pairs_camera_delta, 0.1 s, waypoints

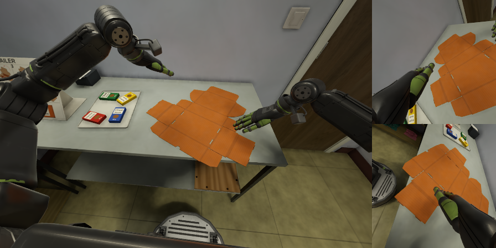R 312 40 560, 26 73 63, -85 -13 51, 29, tips 56 104 74, 26 141 100, 4 153 102, -18 145 97, -39 122 87. L -120 -141 510, -8 71 70, -46 59 -66, 28, tips 56 -104 75, 26 -141 101, 5 -153 102, -18 -145 97, -39 -120 88. Base. Head 6 49. Camera 1351, 0 -66 -75

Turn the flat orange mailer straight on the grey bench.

R: position x=+0 y=+3 z=+2 rotation rx=+0.2 ry=+0.1 rz=-0.3 grip=+1 thumb thumb_x=+0 thumb_y=+1 thumb_z=+0 index index_x=+0 index_y=+2 index_z=-3 middle middle_x=+0 middle_y=+0 middle_z=+0 ring ring_x=+0 ring_y=+0 ring_z=+0 little little_x=+0 little_y=+1 little_z=-2 | L: position x=-16 y=+16 z=+18 rotation rx=-1.4 ry=+4.2 rz=+6.6 grip=+1 thumb thumb_x=+0 thumb_y=+0 thumb_z=+0 index index_x=+0 index_y=-2 index_z=-3 middle middle_x=+0 middle_y=+0 middle_z=+0 ring ring_x=+0 ring_y=+0 ring_z=+0 little little_x=-1 little_y=-2 little_z=-3 | base forward=+0 left=+0 turn_left=+0.0
